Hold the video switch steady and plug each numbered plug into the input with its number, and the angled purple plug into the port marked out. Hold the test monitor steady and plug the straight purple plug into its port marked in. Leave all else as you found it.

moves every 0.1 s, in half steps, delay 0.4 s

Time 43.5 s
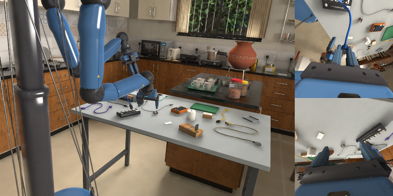C517 R513612564509583555401500517094e453569474 L491572585539591485578476557019e409565569

B488543502
B489542502
B490538501
B491530501
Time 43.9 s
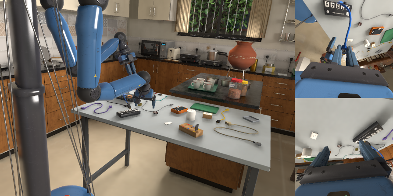C517 R506613570508583555401499516094e444569480 L485573590538591485578476557019e400565575

B494521501
B497510500
hold
hold
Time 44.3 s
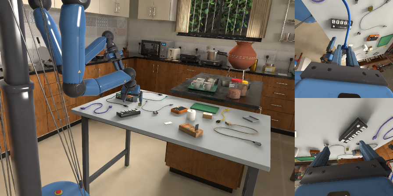C517 R487612582509583555401500516094e428569491 L466573602539591485578476558019e383565585

hold
hold
hold
hold
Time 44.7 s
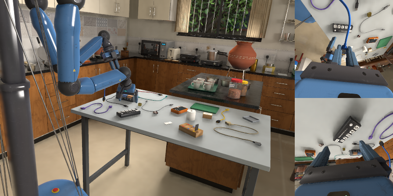C517 R482612585509583555401500516094e423569494 L461573605539591485578476558019e378565588

hold
hold
hold
hold
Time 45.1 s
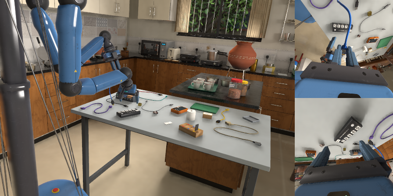C517 R483612584508583555401499516094e423569494 L462573605539591485578476558019e379565588

hold
hold
hold
hold
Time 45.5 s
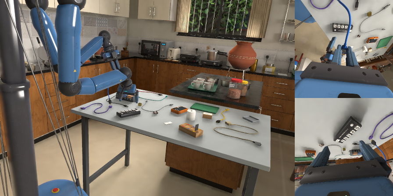C517 R483612584508583555401500516094e423569494 L462573605539591485578476558019e378565588

hold
hold
hold
hold
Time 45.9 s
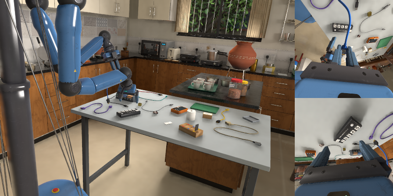C517 R483612584508583555401500516094e423569494 L462573605539591485578476558019e379565588

hold
hold
hold
hold
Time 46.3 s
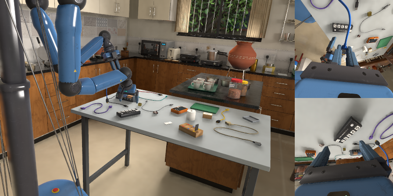C517 R483612584508583555401499516094e423569494 L462573605539591485578476558019e379565588

hold
hold
hold
hold
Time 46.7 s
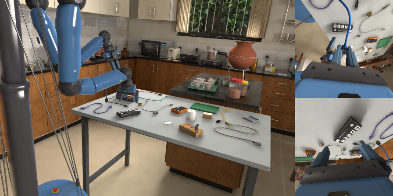C517 R483612584508583555401500516094e423569494 L462573605539591485578476558019e379565588

hold
hold
hold
hold
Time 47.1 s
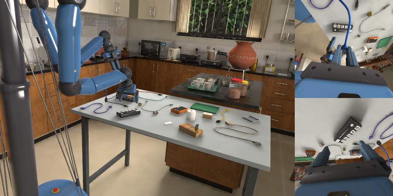C517 R483612584508583555401500516094e423569494 L462573605539591485578476558019e379565588

hold
hold
hold
hold
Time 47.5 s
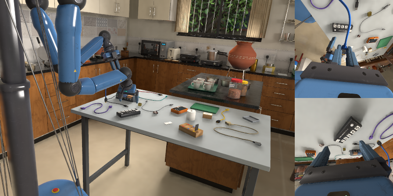C517 R483612584508583555401500516094e423569494 L462573605539591485578476558019e379565588

hold
hold
R494508506 L503500518501500494500
R486520515500500500460 L506500539502500489500
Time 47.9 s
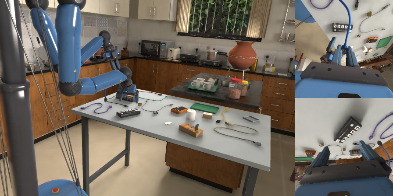C517 R483612584508583555401500516094e423569494 L462573605539591485578476558019e379565588

R478532524500500500460 L503498563503498483500
R473540528500500500460 L501494583506498483500
R471544529 L491496595507498497500
R474542526 L484506594503498514500
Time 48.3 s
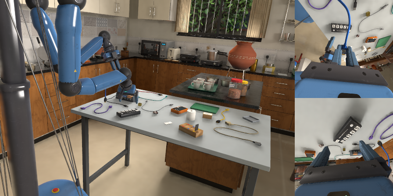C517 R482613585508583555401500516094e423569494 L462573607542590486577473558019e378565588

R483534520501498498460 L489546571498500527500
R488522512501498498460 L498586546492500532500
R495510504500500500461 L504606528489500533500
L506608513490500531500
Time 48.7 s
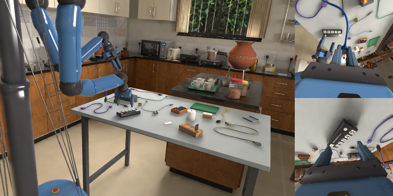C517 R476623591508583555401500516073e424569494 L461572626547588489575467558019e378565593

L505602489493500524500
L500594465496498514500
L496584441499498506500
L494574426
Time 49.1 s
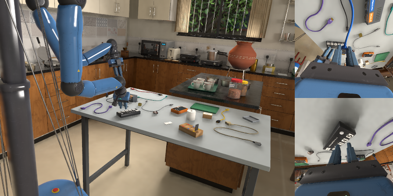C517 R474627594509583555401500515015e425569495 L461592636525595482580490559019e385561601

L494570419
L493568420
R499500502 L493564428500500500500
L496556439
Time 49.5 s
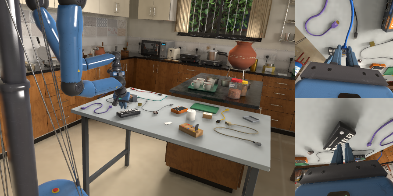C517 R474627594509583555401500515012e425569495 L461612627515597479580500559019e386561598

L498540454
L497526470
L499512486
hold
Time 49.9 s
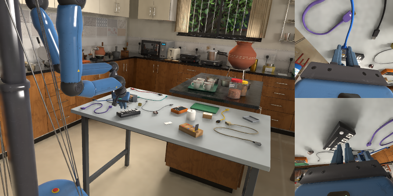C517 R474627594509583555401500515012e425569495 L460627610515597480580500559019e379565590

hold
hold
hold
hold
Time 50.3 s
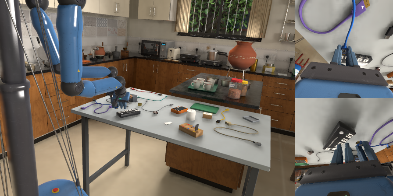C517 R474627594509583555401500515012e425569495 L460632604515597479580500559019e377566587

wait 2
R498514499 L500508496
R498528499502498501500 L502516492
R498528499 L504518493
R498524499 L504516493
R497522498 L502516492
R498518496 L504514493
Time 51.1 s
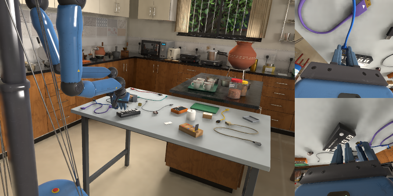C517 R474629594508583555401500515012e425569495 L460633604515597479580500560019e377566587

R496526495 L502508497
R495532492
hold
L505502503
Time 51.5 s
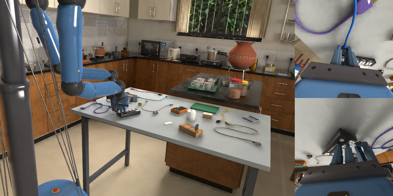C517 R474633594508582556401500514012e425569496 L460637602515597479580500559019e378565587

hold
hold
hold
hold
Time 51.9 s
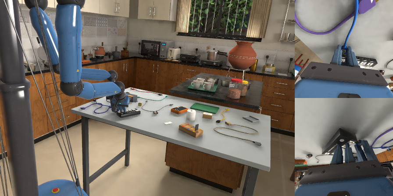C517 R474633594509581558401501514012e425569496 L460638602516597480580500559019e378565587

L504502505
hold
L505502503
hold
hold
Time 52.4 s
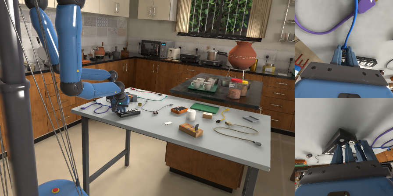C517 R474633594509581558401500514012e425569495 L461638602516597480580500559019e378565587

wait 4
L504500500
L507498497
L509500496
L510502495
L509502494
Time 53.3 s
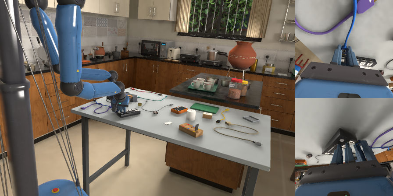C517 R474633594509581558401500514012e425569495 L461638602516597480580500559019e379565587

L508502495
L508502495
L509500494
L510498492
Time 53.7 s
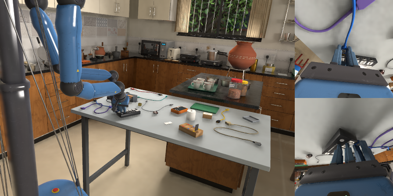C517 R474633594509581558401500514012e425569495 L462637601516597480580500560019e380565587

L512498488
R494534494 L516500486
L516500486
L515500488
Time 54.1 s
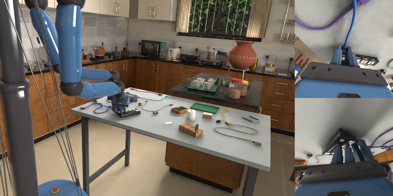C517 R474633594509581558401501514012e425569495 L463638599515597480580500560019e380565587

hold
L508500495
L503500502
L500498507
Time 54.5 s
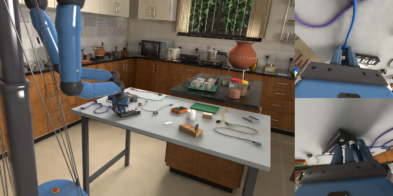C517 R474633594509581558401501514012e425569495 L464638598515597481580500560019e381564586

L496498510
L496498510
hold
L496498510
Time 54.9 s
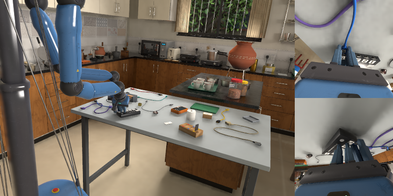C517 R474633594509581558401501514012e425569495 L464638598515597480580500560019e381565587

hold
hold
hold
L499498506
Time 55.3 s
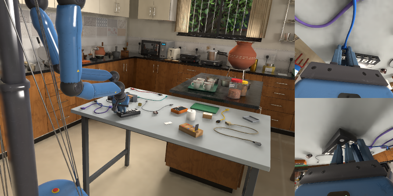C517 R474633594509581558401500514012e425569495 L464638598516596479581499559019e380565587

L501498506502500501512
hold
L501498506
hold
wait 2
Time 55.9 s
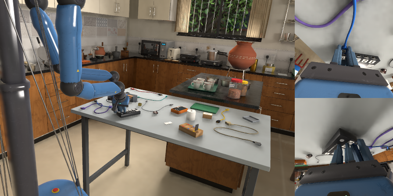C517 R474633594509581558401500514012e425569495 L464638598516597480580499559019e380565587

R496532495
R496520495
R497506498 L502500501
R498486499 L500484504
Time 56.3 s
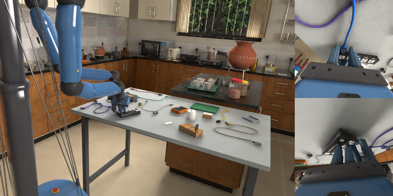C517 R474633594509581558401501514012e425569495 L463637599516597480580499559031e380565587

R499464502 L496462507
R499438502 L490440508
R498426499 L482426515500494500500
R498428499 L461434537503476502500
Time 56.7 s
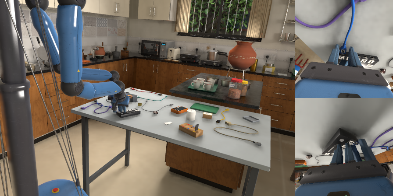C517 R474633594508582556401500514012e425569495 L464637599516597480580500559031e380565587

R500436500 L436450562505458503500
R501452503 L421466578506446501500
R501468503 L414478583508442502500
R500484500 L409484583508440502500
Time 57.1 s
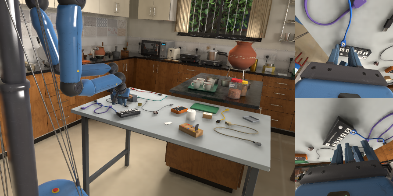C517 R474619594508583556401500514012e425569495 L461623603517597481578499563031e377566586

L409484583509438501503
L411486584509440501500
L411490584507440500513
L408492584508440498500
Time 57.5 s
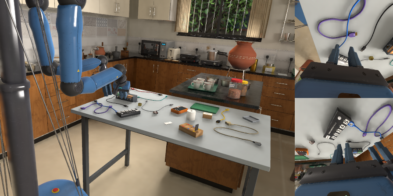C517 R474609594508583556401500514012e425569495 L443615620521598494546496589031e364568583

L407494586508440498500
L407496586509442496500
L406496583508442495500
L406496583508442495500
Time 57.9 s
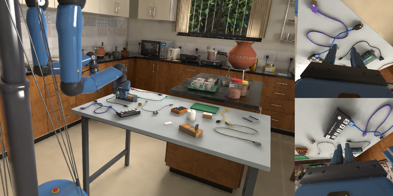C517 R474609594508583556401500514012e425569495 L423612638521597508502491600044e355569578

L407496586508444495500
L408496584508446495500
L408496584506446494500
L407496586507448493500
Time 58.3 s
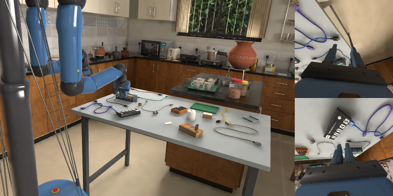C517 R474609594508583556401500514012e425569495 L402611657518596522459487590044e353569575

L405496585507448493500
L406494583506450494500
L406494583504452493500
L405494585504452493500
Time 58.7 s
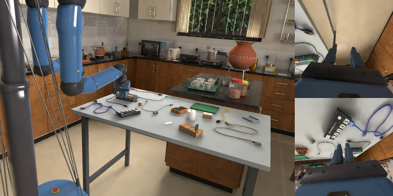C517 R474609594508583556401500514012e425569495 L382610675511594532425487565044e355569579

L405494585504452493500
L406494583504452493500
L406494583503454495500
L405494582503454495500
